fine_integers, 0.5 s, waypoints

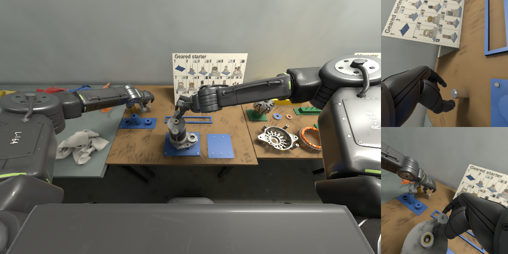R 477 57 204, -10 48 -87, 98 20 -1, 19, tips 16 17 105, 13 62 105, 5 37 62, -8 34 56, -17 33 50. L 665 252 67, 23 29 -93, -79 62 0, 21, tips 13 -16 104, 13 -63 106, 5 -37 63, -8 -34 56, -18 -33 50. Base. Head 0 56. Camera 125 1 624, 56 0 -83, 0 -100 0
47726,5672,20422,-17152,-20977,-4404,1935,1604,1741,10460,1262,6219,10534,495,3653,6198,-804,3392,5551,-1748,3253,4989,66479,25233,6748,-12197,25036,2315,2096,1260,-1626,10411,1283,-6275,10565,548,-3688,6271,-846,-3425,5581,-1819,-3268,5040,0,0,0,4,9784

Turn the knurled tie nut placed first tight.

47990,5585,20400,-14011,-22840,-3740,1986,924,1648,10463,1293,6188,10487,476,3694,6212,-805,3392,5552,-1813,3267,4941,66516,25217,6696,-12197,25044,2319,2055,1248,-1611,10379,1283,-6259,10567,547,-3688,6299,-849,-3426,5592,-1801,-3270,5044,11,11,1,12,9760
